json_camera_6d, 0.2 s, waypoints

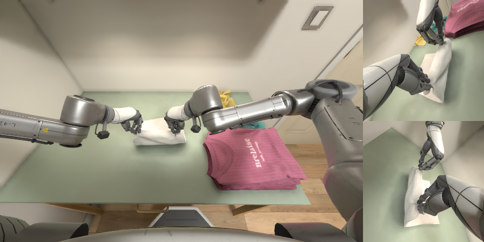R -26 40 566, 1 61 80, -93 -29 23, 0, tips 17 41 135, 25 54 136, 3 53 135, -11 50 131. L -201 40 567, 0 60 80, -71 57 -42, 0, tips 17 -40 135, 27 -55 136, 9 -55 137, -11 -52 132. Base. Head 0 49. Camera 1328, 0 -66 -75
{"right": {"position": [-0.026, 0.040, 0.566], "rotation": [-0.375, 0.740, -0.559, -0.927, -0.293, 0.234], "gripper": 0.000, "thumb": [0.017, 0.041, 0.135], "index": [0.025, 0.054, 0.136], "middle": [0.003, 0.053, 0.135], "ring": [-0.011, 0.050, 0.131]}, "left": {"position": [-0.201, 0.040, 0.567], "rotation": [0.706, 0.568, -0.424, -0.709, 0.566, -0.422], "gripper": 0.000, "thumb": [0.017, -0.040, 0.135], "index": [0.027, -0.055, 0.136], "middle": [0.009, -0.055, 0.137], "ring": [-0.011, -0.052, 0.132]}, "base": [0.000, 0.000, 0.000], "head": [0.000, 0.851]}

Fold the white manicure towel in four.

{"right": {"position": [-0.027, 0.033, 0.568], "rotation": [-0.375, 0.740, -0.559, -0.927, -0.293, 0.234], "gripper": 0.000, "thumb": [0.022, 0.078, 0.116], "index": [0.019, 0.033, 0.125], "middle": [0.006, 0.042, 0.129], "ring": [-0.011, 0.052, 0.132]}, "left": {"position": [-0.201, 0.034, 0.568], "rotation": [0.709, 0.561, -0.428, -0.705, 0.564, -0.429], "gripper": 0.000, "thumb": [0.022, -0.079, 0.116], "index": [0.019, -0.032, 0.125], "middle": [0.005, -0.042, 0.129], "ring": [-0.011, -0.052, 0.132]}, "base": [0.000, 0.000, 0.000], "head": [-0.003, 0.851]}
